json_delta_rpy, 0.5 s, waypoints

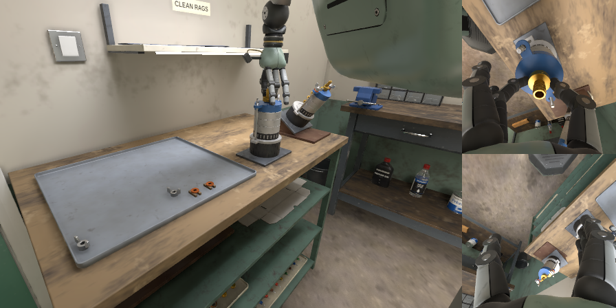R 449 -185 362, 0 0 -100, 0 100 0, 126, tips 0 -75 145, 23 74 147, 0 74 147, -23 74 147. L 617 81 214, 0 0 -100, 97 25 0, 30, tips 0 26 145, 23 -82 144, 0 -23 146, -23 -79 144. Base. Camera -153 219 343, 92 -2 -40, -2 -100 2

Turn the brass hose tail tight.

{"right": {"position": {"x": -0.4, "y": 0.1, "z": 0.2}, "rotation": {"roll": 0.0, "pitch": -0.1, "yaw": 0.0}}, "left": {"position": {"x": -0.8, "y": -0.2, "z": 1.1}, "rotation": {"roll": 0.1, "pitch": 0.2, "yaw": 1.1}, "grip": 0.27, "thumb": {"thumb_x": 0.0, "thumb_y": 2.4, "thumb_z": -0.6}, "index": {"index_x": 0.0, "index_y": -0.3, "index_z": -0.1}, "middle": {"middle_x": 0.0, "middle_y": -2.3, "middle_z": 0.4}, "ring": {"ring_x": 0.0, "ring_y": 0.4, "ring_z": 0.2}}}
